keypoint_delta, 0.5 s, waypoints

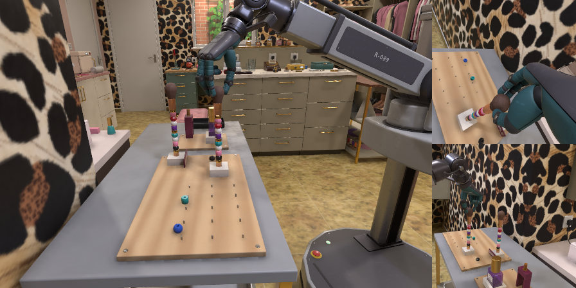R 3 91 617, 1 100 0, -82 1 -57, 27, tips 15 28 121, 24 69 122, 6 70 122, -8 31 76, -17 31 67. Base. Camera 316, -1 35 94, 100 2 0

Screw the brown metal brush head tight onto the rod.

R501499499487500459510500543t502518495i499491499m499490497r500498493l502499493
